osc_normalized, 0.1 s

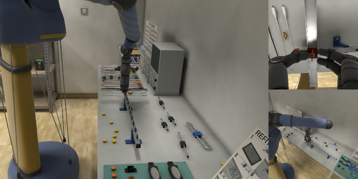R 369 -536 93, 0 1 -100, -66 -75 0, 24, tips 0 -24 159, 15 22 160, -15 22 160. Base. Camera -605 -1659 676, 64 68 -37, 74 -67 6

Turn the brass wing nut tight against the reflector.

[0.000, 0.000, 0.000, 0.001, 0.001, -0.006, 0.72, 0.000, 0.019, 0.000, 0.000, -0.018, 0.000, 0.000, -0.013, 0.000, 0.000, 0.000, 0.000]
